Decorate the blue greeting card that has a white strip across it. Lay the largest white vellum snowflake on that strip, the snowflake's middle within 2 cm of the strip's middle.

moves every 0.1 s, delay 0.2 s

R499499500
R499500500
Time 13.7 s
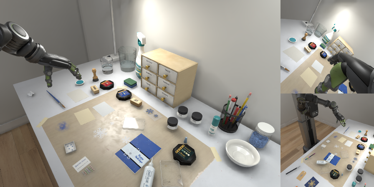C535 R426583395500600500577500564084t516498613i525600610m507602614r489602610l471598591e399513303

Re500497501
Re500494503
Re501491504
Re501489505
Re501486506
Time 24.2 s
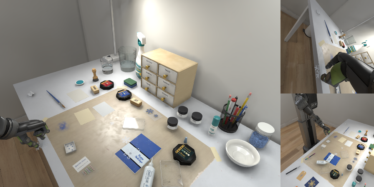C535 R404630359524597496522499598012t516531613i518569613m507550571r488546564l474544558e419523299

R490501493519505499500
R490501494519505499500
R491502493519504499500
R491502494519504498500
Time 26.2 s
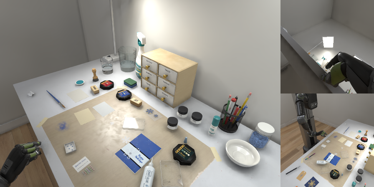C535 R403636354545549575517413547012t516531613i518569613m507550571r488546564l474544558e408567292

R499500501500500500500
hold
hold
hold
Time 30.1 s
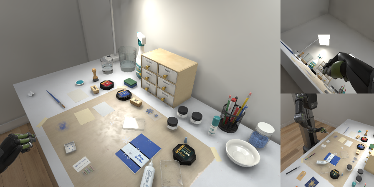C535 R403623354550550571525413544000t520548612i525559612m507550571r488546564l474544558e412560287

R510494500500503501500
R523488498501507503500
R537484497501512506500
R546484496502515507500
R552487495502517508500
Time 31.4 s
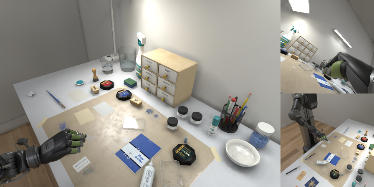C535 R453617348566562543563423514000t520548612i525559612m507550571r488546564l474544558e415548278

R554499495501517508500
R549504495501514507500
R544510496501510505500
R535516497500505502500
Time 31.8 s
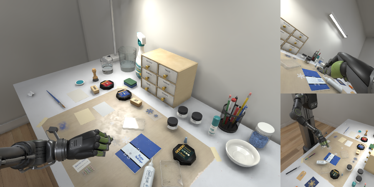C535 R476617345567569529572431497000t520548612i525559612m507550571r488546564l474544558e416546281

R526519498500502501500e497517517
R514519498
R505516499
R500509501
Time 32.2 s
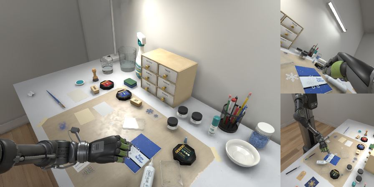C535 R489624344566571525574434491000t520548612i525559612m507550571r488546564l474544558e416550288

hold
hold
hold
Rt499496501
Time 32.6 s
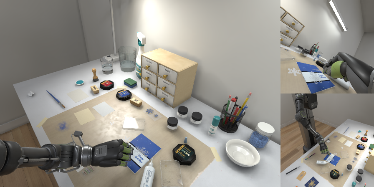C535 R490627344566571525574434491000t520549611i525558612m507550571r488546564l474544558e415554291

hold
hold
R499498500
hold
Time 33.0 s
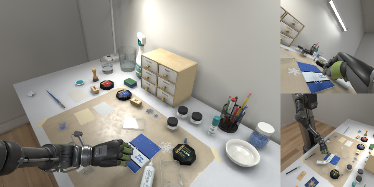C535 R490627344566571525574434491000t519545612i525558612m507550571r488546564l474544558e415554291

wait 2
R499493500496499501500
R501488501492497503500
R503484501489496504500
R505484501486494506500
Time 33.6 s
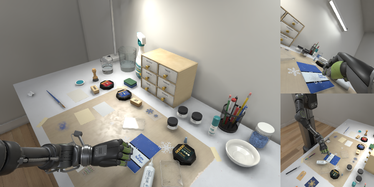C535 R490626344566572524575434493000t519545613i525558612m507550571r488546564l474544558e416553290

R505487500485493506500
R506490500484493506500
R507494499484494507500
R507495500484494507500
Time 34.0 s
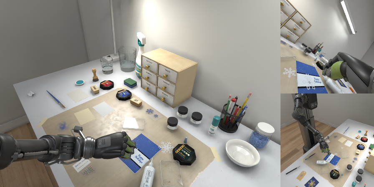C535 R492621344559580515579440510000t519545613i525558612m507550571r488546564l474544558e418545286

R508497499484494507500
R507498499484494506500
R508498499483494506500
R507498500484493507500e502494508
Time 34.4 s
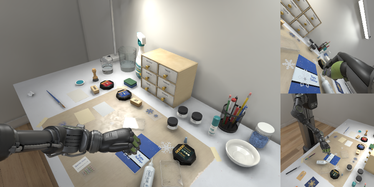C535 R495620343550587501583452529000t519544613i525558612m507550571r488546564l474544558e419540286

R507497500484494507500e501492510
R506498499485494506500
R505498500488495504500
R504498500491496503500
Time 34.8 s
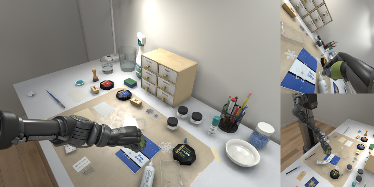C535 R498620342542590485583468545000t519544613i525558612m507550571r488546564l474544558e419537290

R501498500495498502500
hold
hold
hold
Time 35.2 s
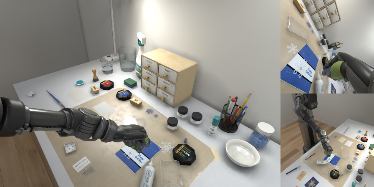C535 R500619342539589476582479554000t519544613i525558612m507550571r488546564l474544558e420534294

R499499500
Rt502500500i500503501m500500501
Rt520510496i503525502m499500512r500500505l500500501
Rt536520486i506551494m497525536r499508527l500499511
Rt537531473i503563480m497568533r496542542l494518531
Rt521537464i501550476m499584510r495577525l485553528
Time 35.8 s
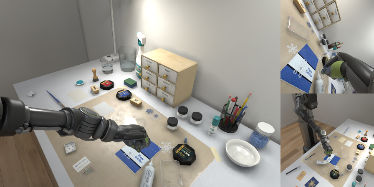C535 R500619342538589476582479554000t530548612i527570614m506549578r488546567l474544559e420534294

Rt503532469i499529479m501565489r495579497l483564510
Rt493521481i499512489l488550491
Rt492509493i500504496m501507494l496522488
Rt495499503i501498502m500481511r500497502
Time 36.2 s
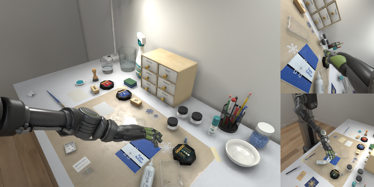C535 R500619342538589476582479554025t561587574i528625594m504632599r482622597l459597589e420534294

Rt493490511i502488509m500436510r502457518l502487508
Rt487484515i502485510m501416480r505421501l510451508
Rt481482512i501482510m501434457r506424467l515435483
Rt485488507r505453454l512450466
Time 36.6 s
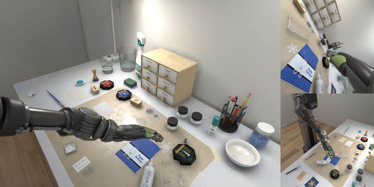C535 R500619342538589476582479554004t552587578i530620599m505594611r483607604l459601586e420534294

Rt491493503l508480465
Rt497496502i500497502r500498488
Rt498497502m500500495r500500495
Rt498498501r500501496l500500498
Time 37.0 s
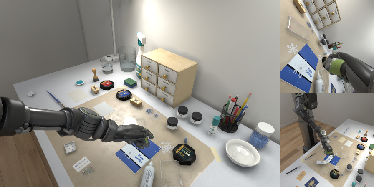C535 R500619342538589476582479554000t535573587i530605606m506546567r488543562l473542558e420534294

R499498500t499499500m500501497
Rt499500499e500502497
Re500503495
Re501505496
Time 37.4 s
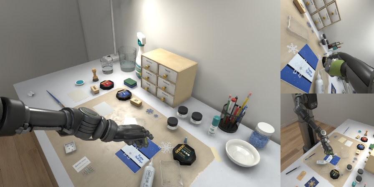C535 R500619342538589476582479554000t534571588i530604607m506547563r488544558l473542554e420534294

Re501505495
Re500505494
Re499507493
R499497500e499506493
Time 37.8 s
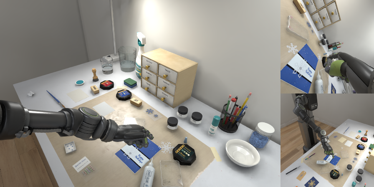C535 R500619342538589476582479554000t533571587i530604607m506547562r488544558l473542554e420536292

Re499508493
Re499510492
Re498511492
Re498512492
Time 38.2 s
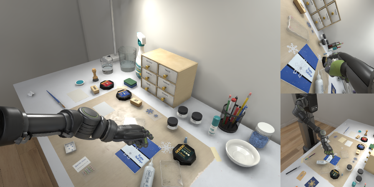C535 R500619342539589476582479554000t533571587i530604607m506547562r488544558l473542554e419539290

Re498513492
Re498513492
Re498513493
Re498513494
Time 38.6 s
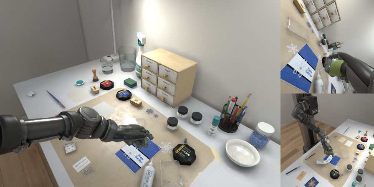C535 R500619342538589476582479554000t533571587i530604607m506547562r488544558l473542554e419543286

Re497513494
R499499500e497514494
Re498514495
Re498512496
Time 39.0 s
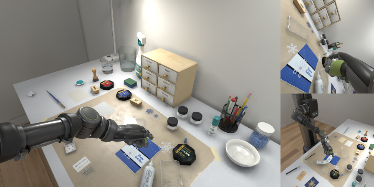C535 R500619342538589476582479554000t533571587i530604607m506547562r488544558l473542554e418549283

R499499500
Re499508498
R499500500
Re499507498
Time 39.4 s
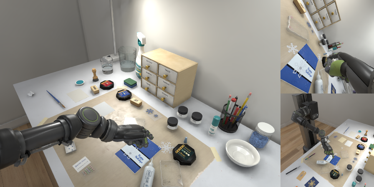C535 R500619342538589476582479554000t533571587i530604607m506547562r488544558l473542554e417553281

hold
hold
hold
hold
